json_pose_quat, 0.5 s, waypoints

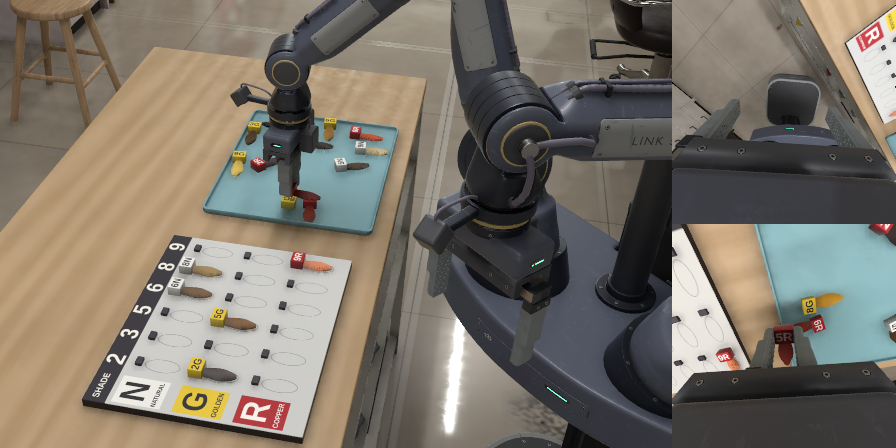R 266 -475 922, -1 0 -100, -82 -57 1, 23. L 432 109 1153, 0 0 -100, 0 -100 0, 110. Camera 952 540 1748, -49 -63 -59, -80 59 3
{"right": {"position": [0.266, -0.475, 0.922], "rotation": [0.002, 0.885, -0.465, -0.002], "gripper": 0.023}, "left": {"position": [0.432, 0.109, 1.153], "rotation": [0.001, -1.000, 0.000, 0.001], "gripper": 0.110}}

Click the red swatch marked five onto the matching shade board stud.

{"right": {"position": [0.384, -0.327, 0.921], "rotation": [0.000, 0.907, -0.421, -0.002], "gripper": 0.000}, "left": {"rotation": [0.000, -1.000, 0.000, 0.001]}}
